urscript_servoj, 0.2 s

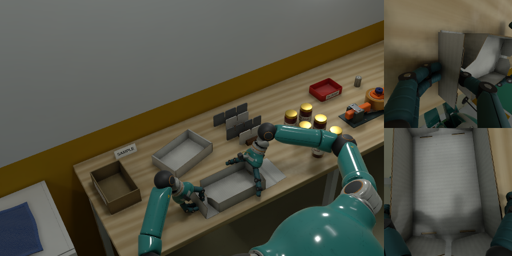R joints 85 60 -44 102 94 -78 59, 529 -95 18, 2 48 -88, 100 -6 -1, 126, tips 0 -102 125, 12 102 129, -12 104 127. L joints 77 54 -28 98 -88 89 -41, 532 113 26, -2 -54 -84, -3 -84 54, 22, tips 0 18 145, 12 -20 147, -12 -20 147. Torso joints 360. Camera -514 709 1444, 66 -37 -65, -54 -84 -6
servoj([1.4879, 1.0530, -0.7754, 1.7722, 1.6491, -1.3597, 1.0370]) # right
rq_move(0) # right
set_thumb([0.000, -0.102, 0.125]) # right
set_index([0.012, 0.102, 0.129]) # right
set_middle([-0.012, 0.104, 0.127]) # right
servoj([1.3358, 0.9437, -0.4884, 1.7124, -1.5372, 1.5494, -0.7087]) # left
rq_move(211) # left
set_thumb([0.000, 0.018, 0.145]) # left
set_index([0.012, -0.020, 0.147]) # left
set_middle([-0.012, -0.020, 0.147]) # left
set_torso([0.360])

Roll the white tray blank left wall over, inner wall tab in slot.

servoj([1.4658, 1.0425, -0.7832, 1.7638, 1.6426, -1.3396, 1.0234]) # right
set_thumb([0.000, -0.099, 0.128]) # right
set_middle([-0.012, 0.102, 0.128]) # right
servoj([1.3412, 0.9317, -0.4932, 1.7036, -1.5359, 1.5443, -0.7104]) # left
rq_move(219) # left
set_index([0.012, -0.016, 0.146]) # left
set_middle([-0.012, -0.017, 0.147]) # left
